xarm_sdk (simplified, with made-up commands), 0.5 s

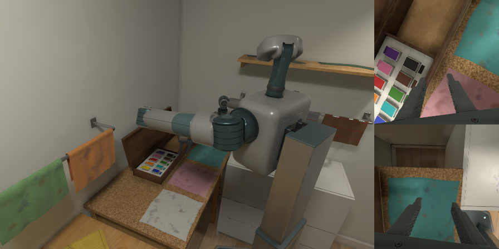R 562 -347 145, 0 0 -100, -95 -32 0, 65. L 587 -15 106, 34 -1 -94, -48 -86 -17, 46. Base. Camera -319 782 910, 66 -60 -44, -65 -75 4
right.set_servo_cartesian([562.2, -346.9, 145.3, 179.9, 0.2, -71.2])
right.set_gripper_position(431)
left.set_servo_cartesian([587.2, -14.7, 106.5, -170.0, -17.5, -31.8])
left.set_gripper_position(303)
base.move(0.0, 0.0, 0.0)

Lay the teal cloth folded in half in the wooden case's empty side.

right.set_servo_cartesian([584.9, -344.6, 123.8, 179.9, 0.0, -67.2])
right.set_gripper_position(372)
left.set_servo_cartesian([556.3, -87.8, 107.1, -174.7, -7.0, -50.4])
left.set_gripper_position(315)
base.move(0.0, 0.1, 0.0)
